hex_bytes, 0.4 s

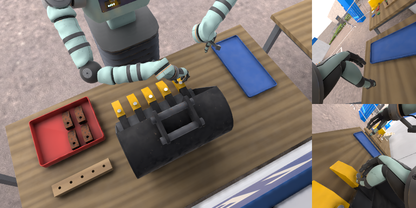R 71 938 581, 0 100 0, 90 0 44, 15, tips 13 25 104, 20 53 105, 4 53 105. L 219 900 751, 0 100 0, -50 0 -87, 52, tips 13 -7 105, 17 -71 106, 3 -72 105. Base. Camera 1051, -4 90 44, 100 4 0

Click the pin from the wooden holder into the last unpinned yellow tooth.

92F3F86BC7FF80592B63A7FF7398008008BD80080A8D88007F98027FC800800800599800800800800800800800800800800800800
